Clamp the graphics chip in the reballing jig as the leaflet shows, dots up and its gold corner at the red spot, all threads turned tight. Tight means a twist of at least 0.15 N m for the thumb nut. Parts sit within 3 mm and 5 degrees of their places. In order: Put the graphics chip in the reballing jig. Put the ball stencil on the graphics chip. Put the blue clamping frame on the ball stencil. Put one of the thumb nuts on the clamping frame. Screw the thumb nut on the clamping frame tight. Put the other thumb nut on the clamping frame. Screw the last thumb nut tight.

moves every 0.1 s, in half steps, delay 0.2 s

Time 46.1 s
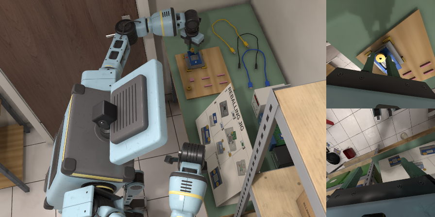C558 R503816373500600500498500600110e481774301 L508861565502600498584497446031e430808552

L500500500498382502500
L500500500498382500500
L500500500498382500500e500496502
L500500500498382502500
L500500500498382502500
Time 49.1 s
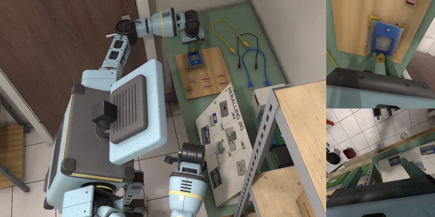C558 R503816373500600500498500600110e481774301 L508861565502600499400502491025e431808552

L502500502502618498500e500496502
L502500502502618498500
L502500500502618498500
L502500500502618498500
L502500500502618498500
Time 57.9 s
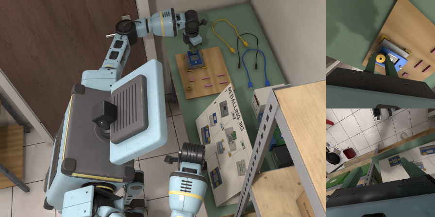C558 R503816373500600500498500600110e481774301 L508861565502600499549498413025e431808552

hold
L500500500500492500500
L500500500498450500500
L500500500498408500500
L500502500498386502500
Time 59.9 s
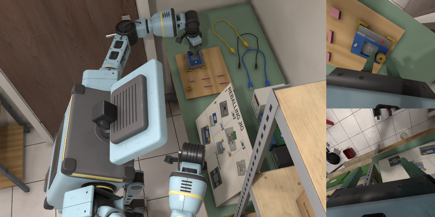C558 R503816373500600500498500600110e481774301 L508861565502600499448501585032e431809552

L500500500500382502500
L500500500500382502500
L500500500498382502500
L500500500498382500500
L500500500500382500500
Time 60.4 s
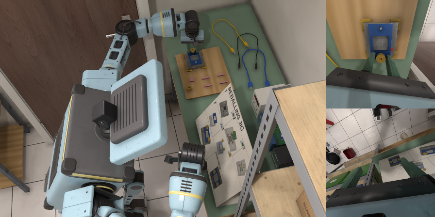C558 R503816373500600500498500600110e481774301 L508861565501600500402501482032e431809552

L498500500500390502489
L500500500498432500500
L500500500500474500500
hold
L500500500500508500493e500492502
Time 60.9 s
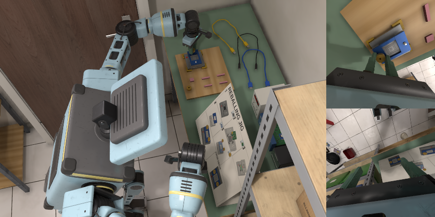C558 R503816373500600500498500600110e481774301 L508861565502600499448500414025e431809552

L500500500500550498504
L500500500500592498500
L500500500502614500500
L500500500502618500500
L502500500502618498500
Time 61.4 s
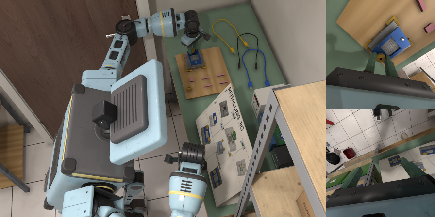C558 R503816373500600500498500600110e481774301 L508861565502600499416501445025e431808552

L502500500500618498500
L502500500500618498500
L502500500500618498500
L502500500502618498500
L502500500502618498500e498496502
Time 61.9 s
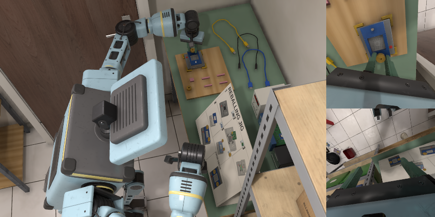C558 R503816373500600500498500600110e481774301 L507861565502600499413502549025e431809552

L502500500500618498500
L502500500500618498500
L502500500500618498500
L502500500502618498500
L502500500502618498500
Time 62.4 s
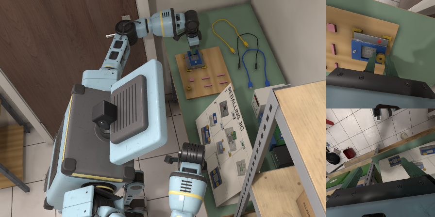C558 R503816373500600500498500600110e481774301 L507861565502600499503501600025e430809552

L502500500502618498500e500494502
L502500500502618498500
L502500500500618498500
L502500500500618498500
L502500500502618498500
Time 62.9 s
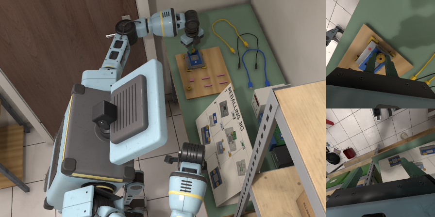C558 R503816373500600500498500600110e481774301 L507861565502600499585499553025e431808552

L500500500502618498500
L500502500500618498500
L500502500500618498500
L500502500500610498500
L500500500500570498500
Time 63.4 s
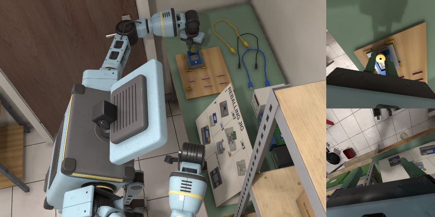C558 R503816373500600500498500600110e481774301 L508862565501600499586498449025e431809552

L500500500500526498500
hold
hold
L500500500500500500510
L500500500500500500507
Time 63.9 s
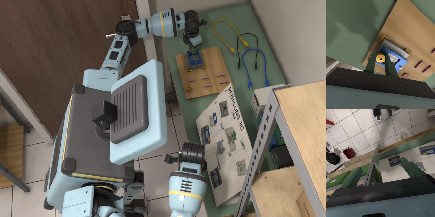C558 R503816373500600500498500600110e481774301 L508862565502600499548498413025e431809552

hold
hold
L500500500500492500500
L500500500498452500500e500494502
L500502500498408502500
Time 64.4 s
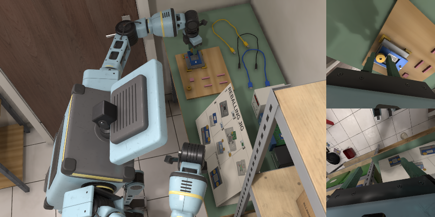C558 R503816373500600500498500600110e481774301 L508862565502600499548498413032e431809552

L500500500500386502500
L500500498500382502500
L500500500500382500500
L500500500498382500500
L500500500498382500500
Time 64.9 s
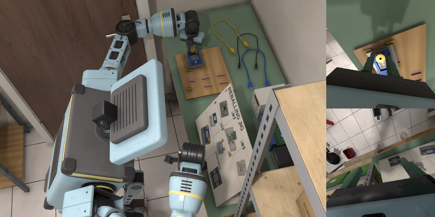C558 R503816373500600500498500600110e481774301 L508862565501600499596498472032e431809552

L502500500498382502500e500492502
L502500500498382502500
L502498500500382502500
L498502500500384502500
L500500500498384500500
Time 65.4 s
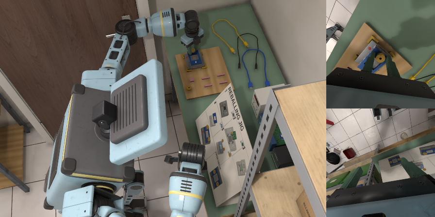C558 R503816373500600500498500600110e481774301 L508861565503600498569499572032e430808552

L500500500498382500500
L500500500498382502500
L500500500498382502500
L500500500500382502500
L500500500500382500500
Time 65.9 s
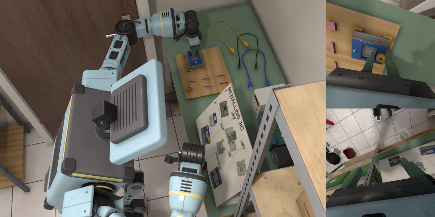C558 R503816373500600500498500600110e481774301 L508862565502600499468502595032e430809552

L500500500498382500500
L498500500498382502500
L500500500498382502500e502492502
L500500500500382502500
L500498502500382500500
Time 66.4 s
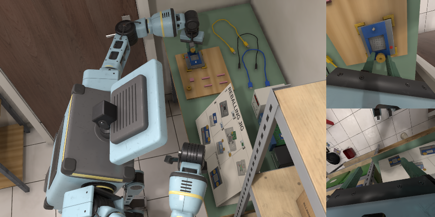C558 R503816373500600500498500600110e481774301 L508862565502600499401502515032e431809552

L500502500500382500500
L500500500498390500480
L500500500498432500500
L500500500500476500500
hold
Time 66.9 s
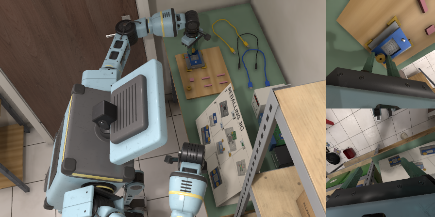C558 R503816373500600500498500600110e481774301 L508862565502600499439500420030e431808552

L500500500500508500500
L500500500500546500500
L500500500502586500500
L500500500502606498500
L500500500502610498500
